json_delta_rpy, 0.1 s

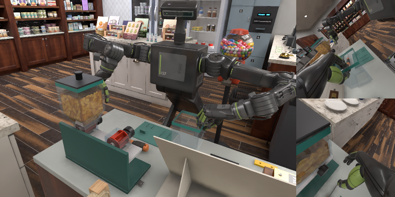R 520 -133 194, 21 34 -91, 26 -92 -29, 58, tips 15 10 125, 24 83 125, 6 83 125, -10 41 66, -22 39 60. L 396 293 154, 4 -36 -93, -10 93 -36, 0, tips 15 -40 123, 25 -52 125, 8 -53 124, -10 -40 63, -21 -39 57. Base. Camera 1039 441 563, -77 -48 -43, -54 84 2

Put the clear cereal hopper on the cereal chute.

{"left": {"position": {"x": 0.1, "y": -0.8, "z": 4.0}, "rotation": {"roll": 0.0, "pitch": 0.1, "yaw": 0.5}, "middle": {"middle_x": 0.0, "middle_y": 1.0, "middle_z": -0.1}, "ring": {"ring_x": 0.0, "ring_y": 0.0, "ring_z": -1.1}}}
